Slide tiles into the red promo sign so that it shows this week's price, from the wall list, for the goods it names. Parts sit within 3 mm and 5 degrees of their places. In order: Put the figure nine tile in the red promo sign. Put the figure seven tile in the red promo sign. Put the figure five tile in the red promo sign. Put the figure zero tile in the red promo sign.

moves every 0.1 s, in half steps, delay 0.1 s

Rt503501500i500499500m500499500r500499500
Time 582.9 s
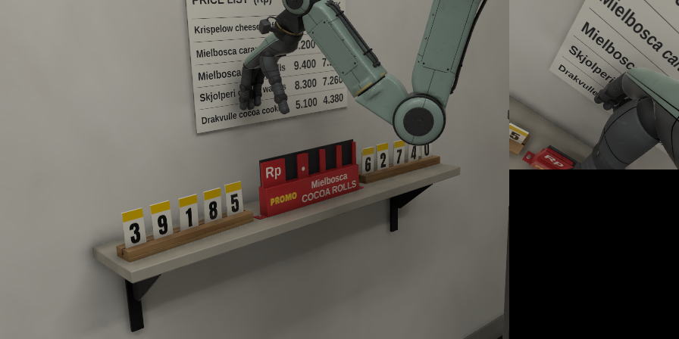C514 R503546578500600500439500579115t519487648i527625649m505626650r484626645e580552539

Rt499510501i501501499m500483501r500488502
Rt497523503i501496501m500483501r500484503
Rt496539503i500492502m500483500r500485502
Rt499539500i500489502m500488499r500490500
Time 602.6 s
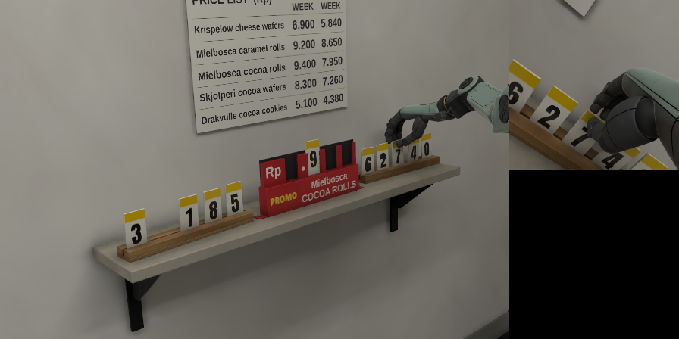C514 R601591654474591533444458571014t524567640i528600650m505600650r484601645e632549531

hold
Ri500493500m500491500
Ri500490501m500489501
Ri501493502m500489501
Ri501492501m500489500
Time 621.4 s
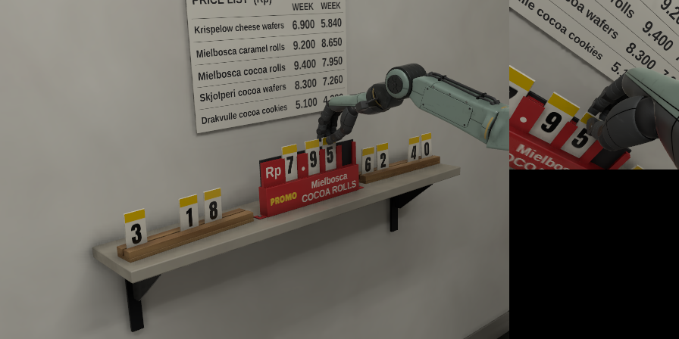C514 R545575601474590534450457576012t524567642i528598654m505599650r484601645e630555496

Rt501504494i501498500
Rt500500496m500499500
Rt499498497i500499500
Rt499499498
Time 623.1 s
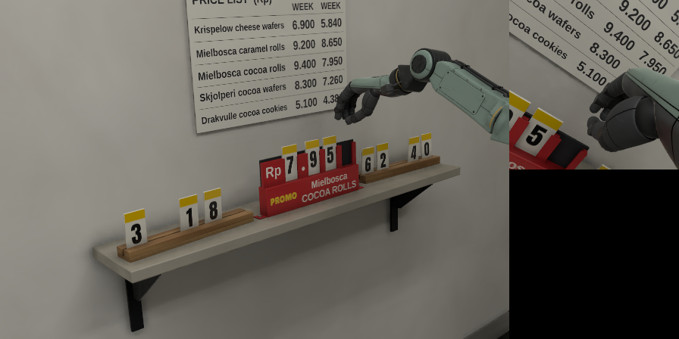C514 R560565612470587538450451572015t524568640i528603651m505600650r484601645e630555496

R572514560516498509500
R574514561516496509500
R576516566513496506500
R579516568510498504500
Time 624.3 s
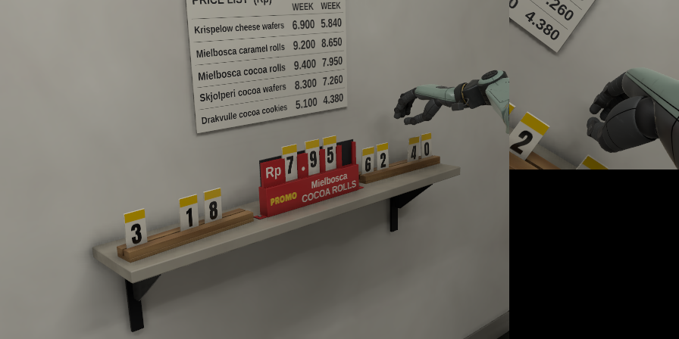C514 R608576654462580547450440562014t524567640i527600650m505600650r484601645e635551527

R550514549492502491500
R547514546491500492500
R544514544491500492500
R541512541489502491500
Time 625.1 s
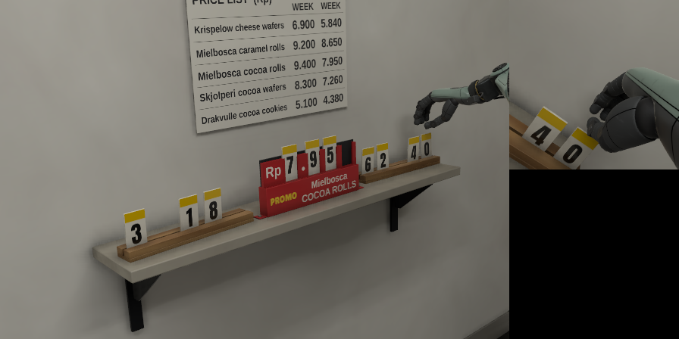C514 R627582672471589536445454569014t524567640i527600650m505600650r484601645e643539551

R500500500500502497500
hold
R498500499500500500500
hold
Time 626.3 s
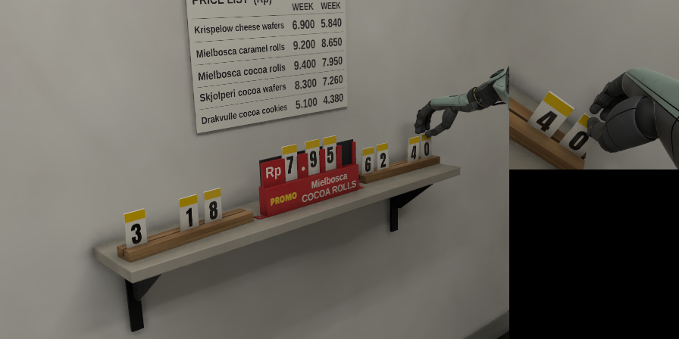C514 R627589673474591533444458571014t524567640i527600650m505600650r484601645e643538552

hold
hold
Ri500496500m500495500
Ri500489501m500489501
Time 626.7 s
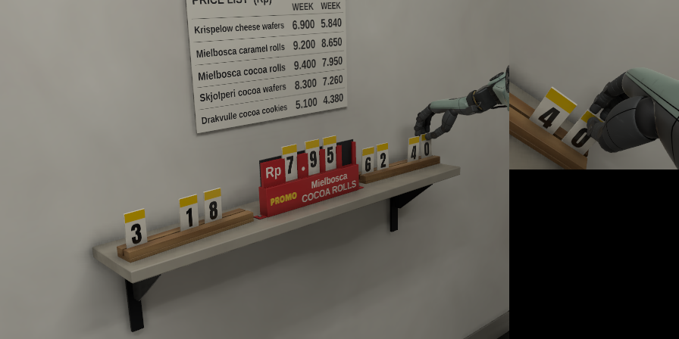C514 R627591673474591533444458571014t524567640i527600650m505600650r484601645e643538553

Ri501493502m500489501
Ri501492502m500489500
Ri500492501m500491499
Ri500489500
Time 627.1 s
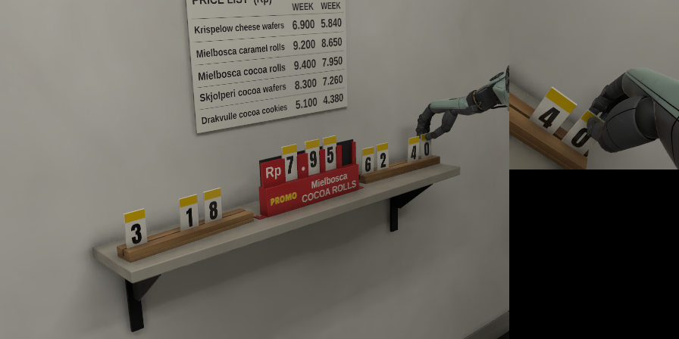C514 R627591673474591533444458571004t524567640i528591652m505588651r484601645e643538553

Ri499488499
Rt499500499i499487498m501496499
Rt499502498i499486497m501496499
Rt499504497i500486497m501496500
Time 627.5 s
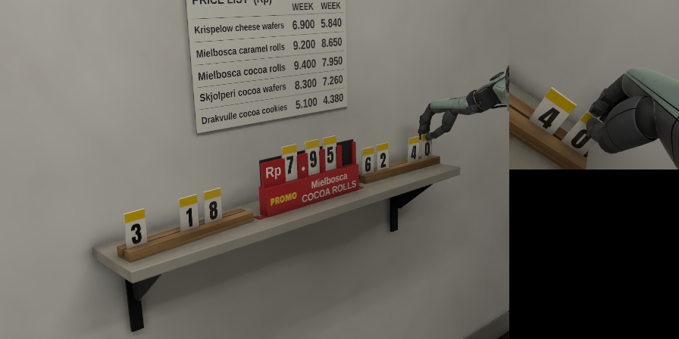C514 R627590673474590534444457571000t524565641i528581652m505582650r484601645e643538553

Rt499507496
Rt500510495m500499500
R500500500t500513494i499488497m499501500
R500486500
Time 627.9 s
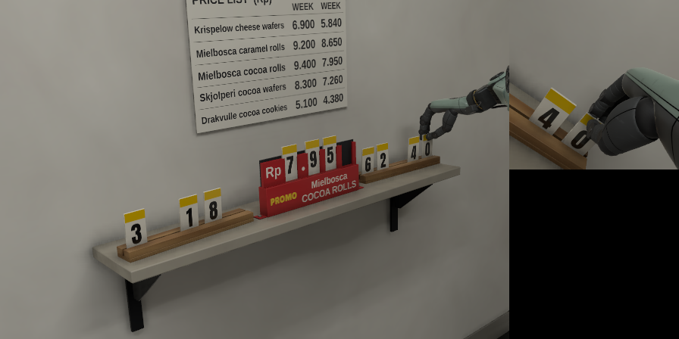C514 R627590673474590534444457571000t523564641i528579652m506580650r484601645e643538553

R500468500
R504446493
R510430482502500501500
R519424469505500504500
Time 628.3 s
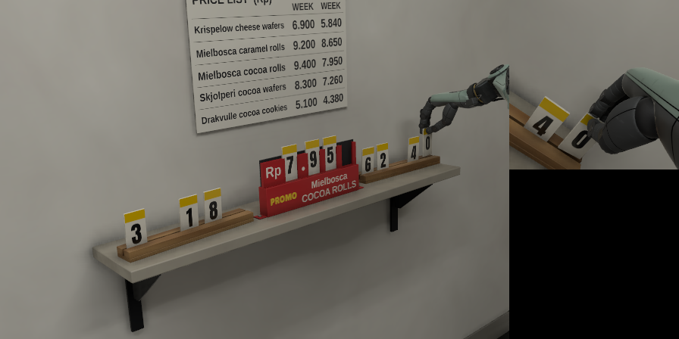C514 R627584672474591533444458571000t523565641i528580652m505583651r484601645e643539551

R521424455509498508500
R501434438511498509500
R475444425511500509500
R448464423512500510500
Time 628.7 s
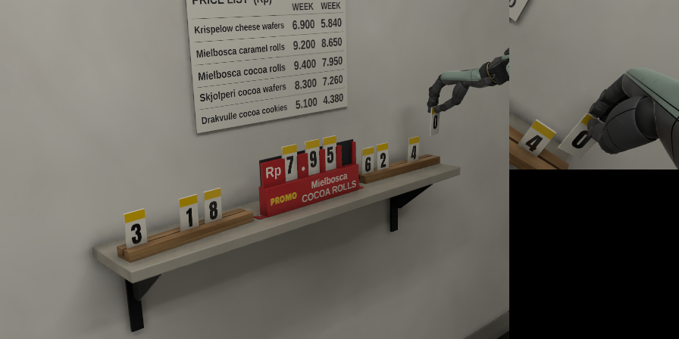C514 R630568663470587539446451569000t522565641i528580652m505583651r484601645e643544541

R430480426512498510500
R422488425512496510500
R423492427511496509500
R421494429508498509500
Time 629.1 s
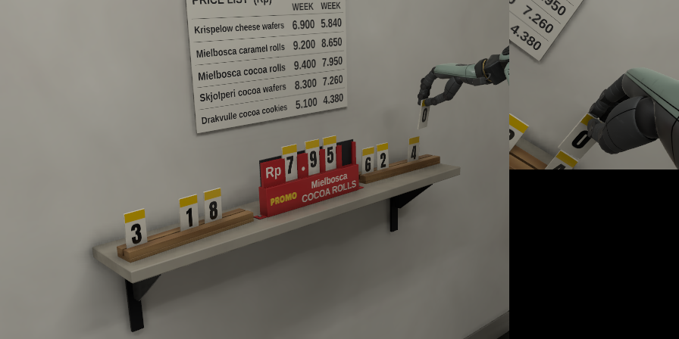C514 R616561646464581546449441563000t522565641i528580652m505583651r484601645e636552522

R420494431506498508500
R417494434
R416494438498498499500
R418492445494498495500
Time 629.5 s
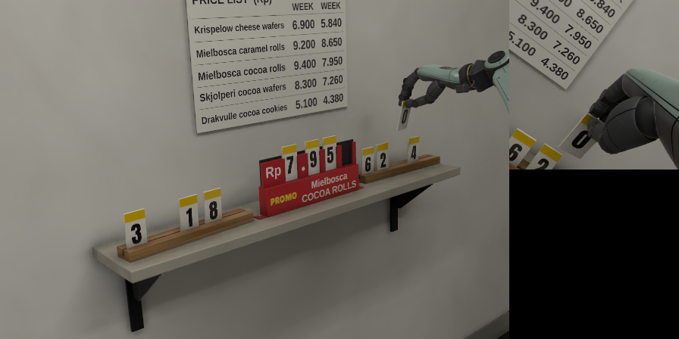C514 R599560631460577550452436560000t522565641i528580652m505583651r484601645e631555505

R419492450491498495500
R420492455488496492500
R422494459487496491500
R425494461485498490500
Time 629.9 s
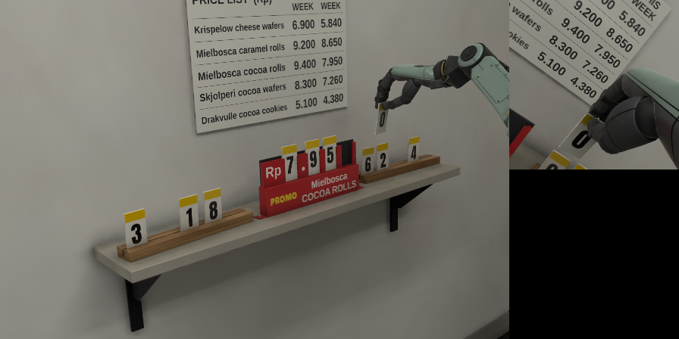C514 R581558620464582544448443563000t522565641i528580652m505583651r484601645e630555497

R428496464485498490500
R431496467486498488500
R437498472488500490500
R452502485490500494500
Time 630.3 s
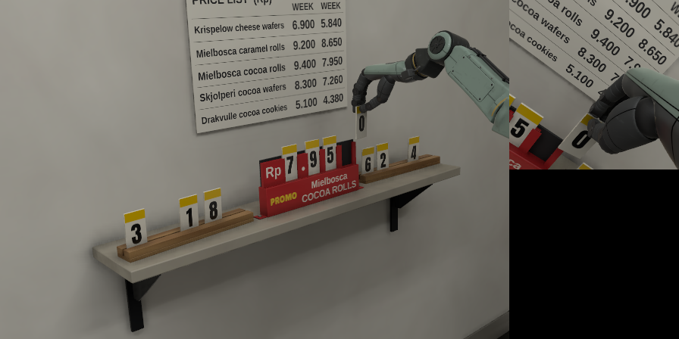C514 R565558611472589535443455569000t522565641i528580652m505584651r484601645e629555500

R469504497494498498500
R485502503498498499500
hold
hold
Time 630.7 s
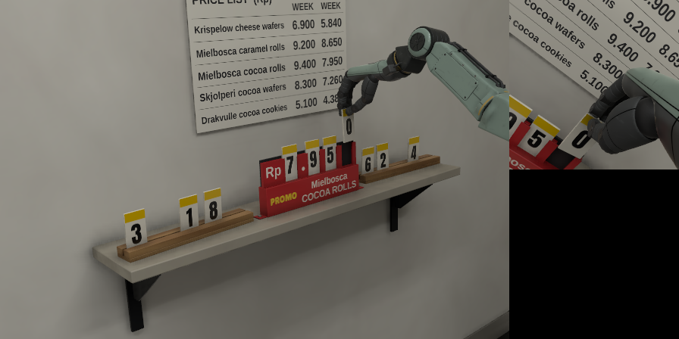C514 R558559609475592530441461571000t522565641i528580652m505584651r484601645e627555503

hold
R497500500500502500500
R496500502502506501500
R496500502500508503500
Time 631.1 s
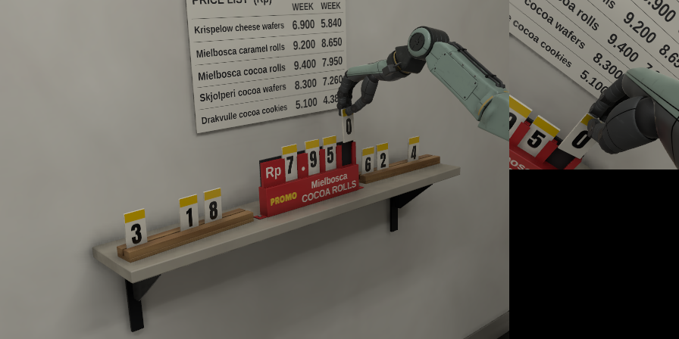C514 R558559609475592530441461571000t522565641i528580652m505584651r484601645e626555503

R497500500502510504500
R498500499503510503500
R498500499503510503500
R498500499500508503500
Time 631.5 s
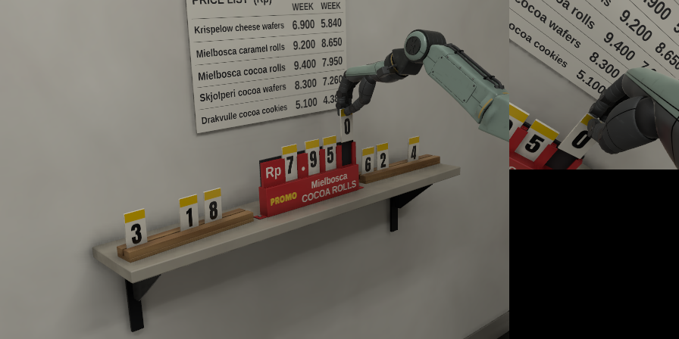C514 R557559609475591533447459574000t522565641i528580652m505584651r484601645e627555502

R497500500500506503500
hold
hold
hold
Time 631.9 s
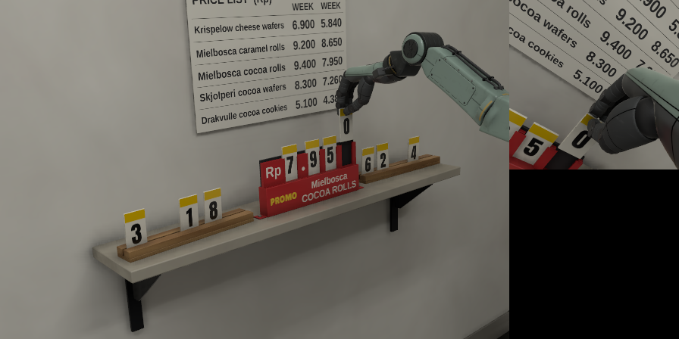C514 R556559609475590535452457576000t522565641i528580652m505584651r484601645e627555501

R499502502
R497504503500502500500
R496504505
R495504506
R497504503
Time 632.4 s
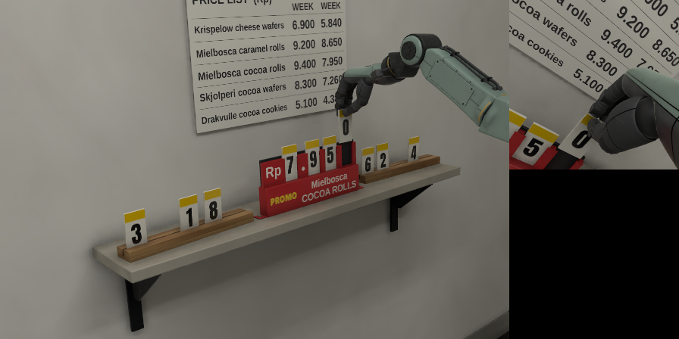C514 R556559610476590535452457577000t522565641i528580652m505584651r484601645e627555501

R500506500
R500508500
R500508500
R500506500
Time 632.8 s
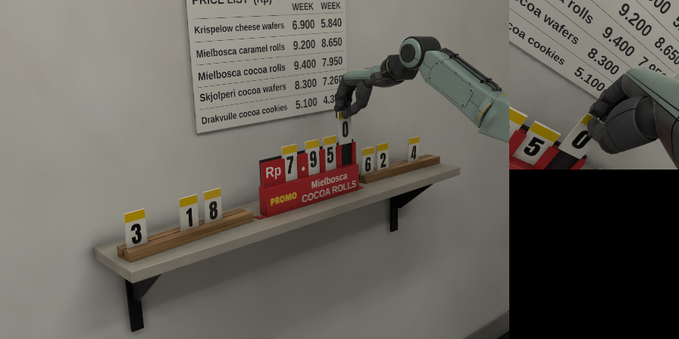C514 R556561611476590535452457577000t522565641i528580652m505584651r484601645e627555501

hold
hold
hold
R500512500
R500524500
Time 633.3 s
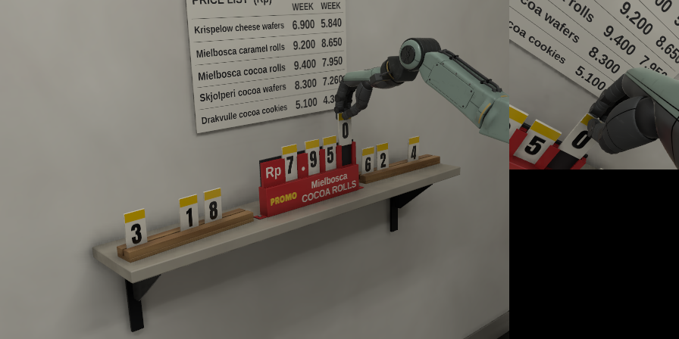C514 R556561611476590535452457577000t522565641i528580652m505584651r484601645e627555501

R500536500
R500542500
R500540500
R500532500
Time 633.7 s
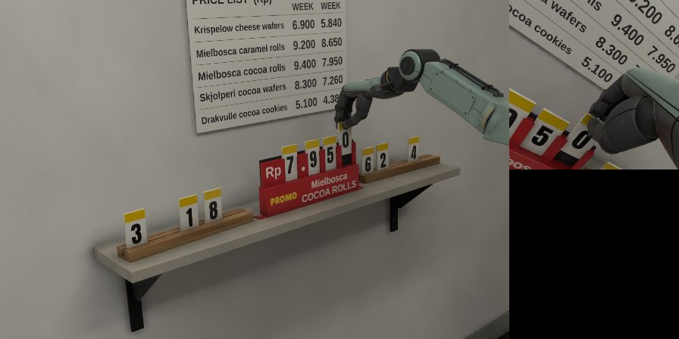C514 R556569611476590535452457577000t522565641i528580652m505584651r484601645e629555498

R500524500
R500518500t502502499
R500510500t503503498m501497498
Rt504505497m501496498
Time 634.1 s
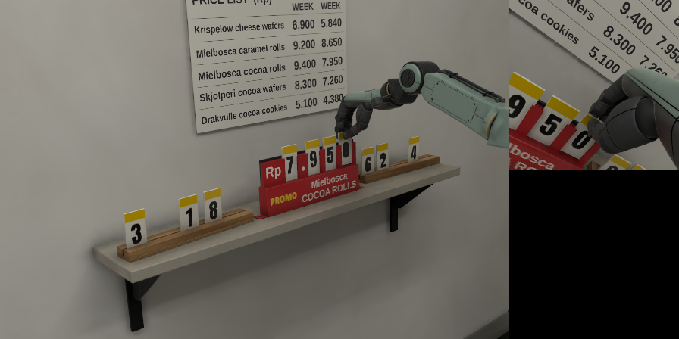C514 R556574611476590535452457577000t523565641i528579652m505583651r484601645e629555497

Rt504508495m501496497
Rt504511494
Rt501492504i500509500m500507499r500510500
Rt501473507i500516501m500513501r500515499
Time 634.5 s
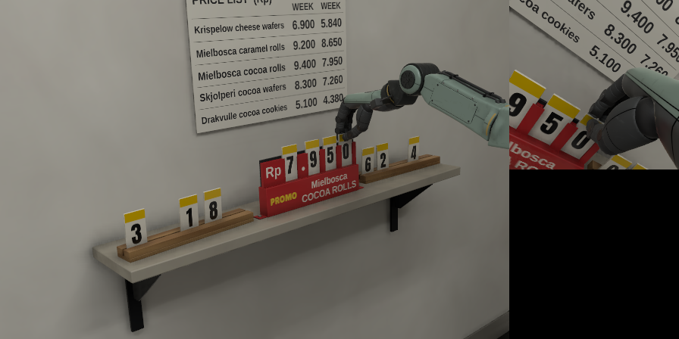C514 R556575611476590535452457577000t524564641i528578652m506582649r484601645e630555497

Rt505470508i500517502m501516504r500514499
Rt502463507i499517501m500517503r500510500
Rt497460503i499517499m500517501r500506500
Rt494466501i499517498m499517500r500505500
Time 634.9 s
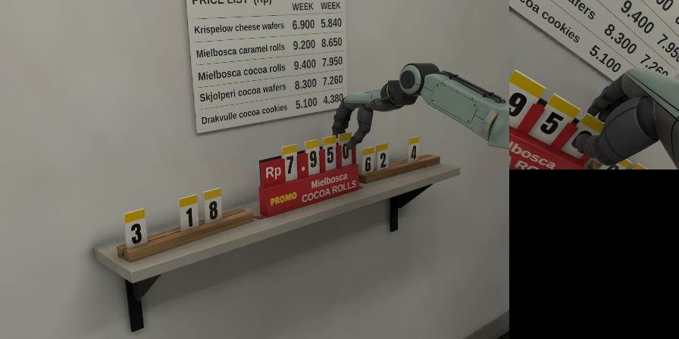C514 R556575611476590535452457577046t527534649i528597654m506599652r484617645e630555497

Rt494473498i500514498m499516499r500505500
Rt496480496i500510498m499515498
Rt498486497i500507499r500504500
Rt499492498i500506499
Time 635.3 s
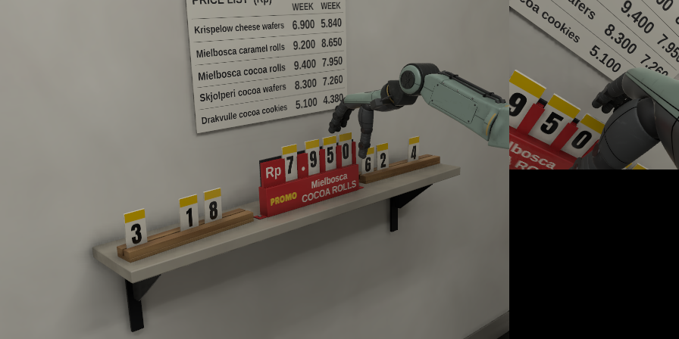C514 R556575611476590535452457577104t521495649i527616651m505620651r484624645e630555497

Ri500504499
Ri500504499
Ri500504499
R500498500
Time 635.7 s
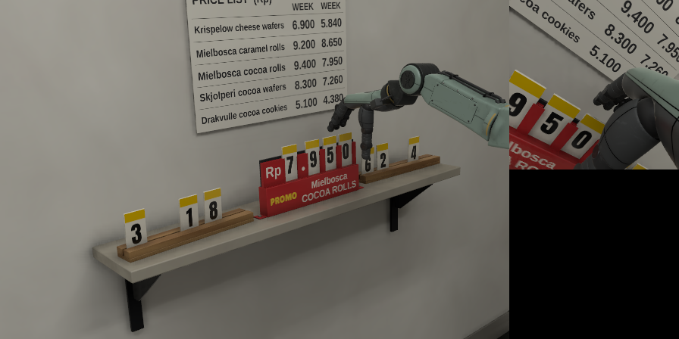C514 R556575611476590535452457577115t520487647i527621650m505625650r484626645e630555497

R501484498
R506468500
R521452503
R537442509
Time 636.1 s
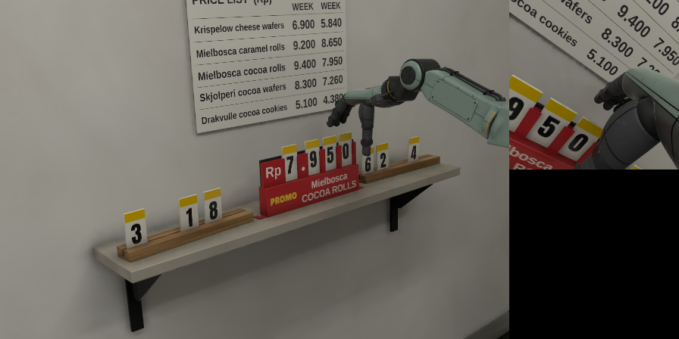C514 R556571610476590535452457577115t520487647i527625649m505625650r484626645e629555497

R558450516503498503500
R574464525507496504500
R583474527509494505500
R583476527512494508500
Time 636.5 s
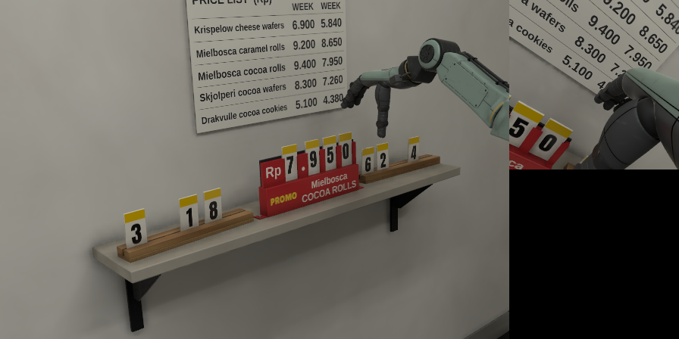C514 R568561614474589537452454575115t520487647i527625649m505625650r484626645e629555497

R577480527516494509500
R570482523516494509500
R552488516513496506500
R532492512507496504500
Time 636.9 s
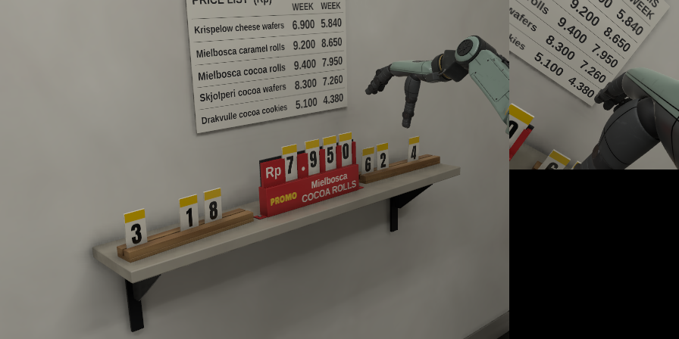C514 R585556620465582545451443566115t520487647i527625649m505625650r484626645e630555496

R515498507503498503500
hold
R500500500
hold
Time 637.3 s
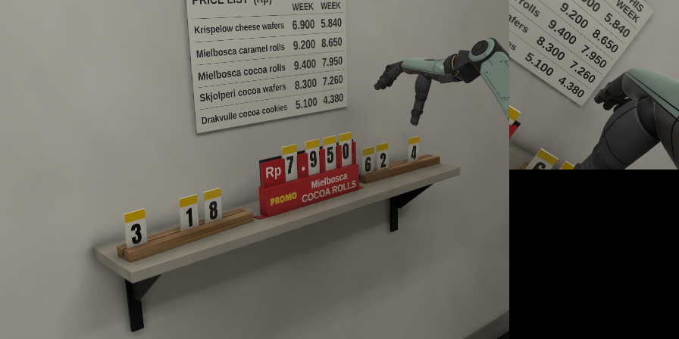C514 R589555622463580548451440563115t520487647i527625649m505625650r484626645e630555497

hold
hold
hold
hold
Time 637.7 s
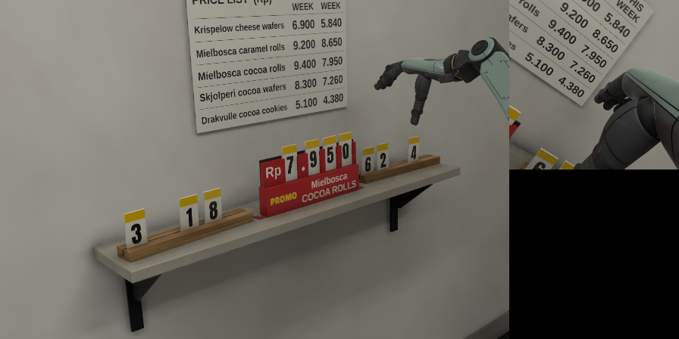C514 R589555622463580548451440563115t520487647i527625649m505625650r484626645e630555497

hold
hold
hold
hold
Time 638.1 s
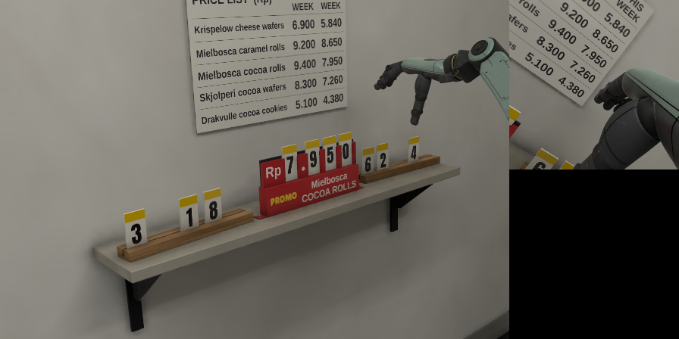C514 R589555622463580548451440563115t520487647i527625649m505625650r484626645e630555497

done
